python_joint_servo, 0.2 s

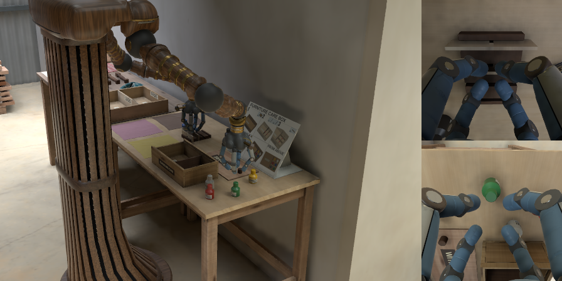R joints 86 77 -124 119 60 -69 -92, 449 -437 998, 0 0 -100, -71 71 0, 50, tips 0 -35 179, 35 0 179, 0 35 179, -35 0 179. L joints 54 53 -102 88 53 -79 -4, 644 268 912, 0 1 -100, -70 71 1, 21, tips 0 20 179, 21 0 178, 0 -20 179, -20 0 178. Torso joints 598. Base. Camera -843 -2199 2045, 50 77 -39, 84 -54 1
right.servo_j([1.504, 1.337, -2.161, 2.084, 1.042, -1.203, -1.603])
right.gripper.move(0.050)
right.move_thumb(0.000, -0.035, 0.179)
right.move_index(0.035, 0.000, 0.179)
right.move_middle(0.000, 0.035, 0.179)
right.move_ring(-0.035, 0.000, 0.179)
left.servo_j([0.949, 0.932, -1.787, 1.530, 0.921, -1.380, -0.074])
left.gripper.move(0.021)
left.move_thumb(0.000, 0.020, 0.179)
left.move_index(0.021, 0.000, 0.178)
left.move_middle(0.000, -0.020, 0.179)
left.move_ring(-0.020, 0.000, 0.178)
torso.move(0.598)
base.move(0.000, 0.000, 0.000)

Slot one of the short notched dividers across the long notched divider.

right.gripper.move(0.051)
left.servo_j([0.944, 0.923, -1.790, 1.516, 0.914, -1.370, -0.078])
left.move_index(0.021, 0.000, 0.179)
left.move_middle(0.000, -0.021, 0.179)
left.move_ring(-0.021, 0.000, 0.178)
